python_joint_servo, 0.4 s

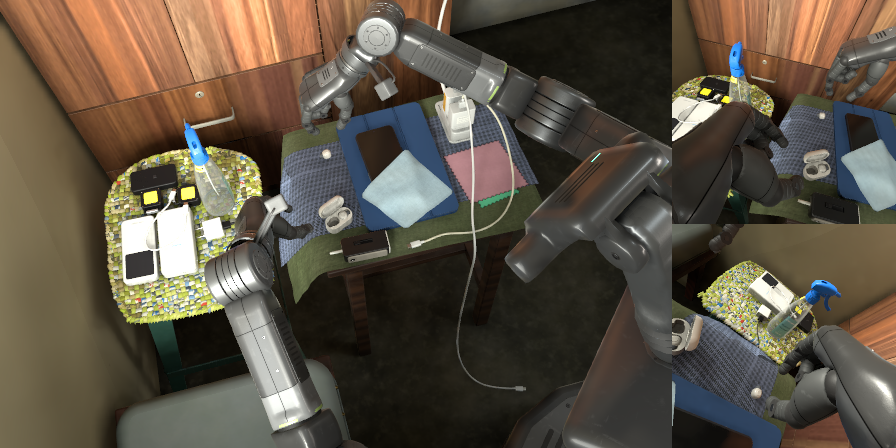R joints 92 28 -33 60 65 -78 -32, 769 -239 629, 1 2 -100, 71 70 2, 18, tips 15 23 124, 16 68 125, 6 44 74, -10 40 66, -21 39 59. L joints 86 11 -38 74 65 -69 35, 705 -43 657, -28 -63 -72, -94 32 9, 23, tips 15 -19 124, 16 -72 125, 6 -44 75, -10 -40 66, -21 -39 59. Torso joints 21. Camera 289 363 1633, 31 -38 -87, -85 -52 -8
right.servo_j([1.597, 0.487, -0.568, 1.048, 1.139, -1.365, -0.561])
right.gripper.move(0.018)
right.move_thumb(0.015, 0.023, 0.124)
right.move_index(0.016, 0.068, 0.125)
right.move_middle(0.006, 0.044, 0.074)
right.move_ring(-0.010, 0.040, 0.066)
right.move_little(-0.021, 0.039, 0.059)
left.servo_j([1.493, 0.199, -0.667, 1.284, 1.131, -1.208, 0.604])
left.gripper.move(0.023)
left.move_thumb(0.015, -0.019, 0.124)
left.move_index(0.016, -0.072, 0.125)
left.move_middle(0.006, -0.044, 0.075)
left.move_ring(-0.010, -0.040, 0.066)
left.move_little(-0.021, -0.039, 0.059)
torso.move(0.021)

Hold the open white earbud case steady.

right.servo_j([1.583, 0.442, -0.573, 0.924, 1.127, -1.285, -0.649])
right.gripper.move(0.017)
right.move_thumb(0.015, 0.025, 0.124)
right.move_index(0.015, 0.070, 0.126)
right.move_middle(0.006, 0.044, 0.075)
right.move_ring(-0.010, 0.040, 0.067)
right.move_little(-0.021, 0.039, 0.060)
left.servo_j([1.386, 0.081, -0.563, 0.984, 1.358, -1.071, 0.221])
left.gripper.move(0.024)
left.move_thumb(0.015, -0.020, 0.124)
left.move_index(0.015, -0.073, 0.125)
